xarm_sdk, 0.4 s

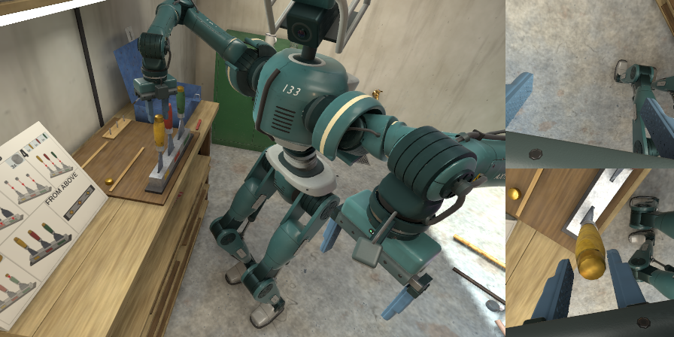R 369 -232 1033, 0 0 -100, -99 -14 0, 36. L 310 471 1123, 0 0 -100, 0 -100 0, 110. Base. Camera 608 551 1481, -50 -61 -61, -83 55 13
right.set_servo_cartesian([368.7, -231.9, 1033.3, -180.0, -0.3, -81.9])
right.set_gripper_position(275)
left.set_servo_cartesian([309.9, 470.8, 1123.0, 180.0, 0.0, 0.0])
left.set_gripper_position(850)
base.move(0.0, 0.0, 0.0)

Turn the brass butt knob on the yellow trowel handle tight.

right.set_servo_cartesian([368.9, -231.8, 1033.1, -180.1, -0.4, -29.2])
left.set_servo_cartesian([309.9, 470.8, 1122.7, 180.0, 0.0, -0.1])
base.move(-0.1, -0.1, 0.0)
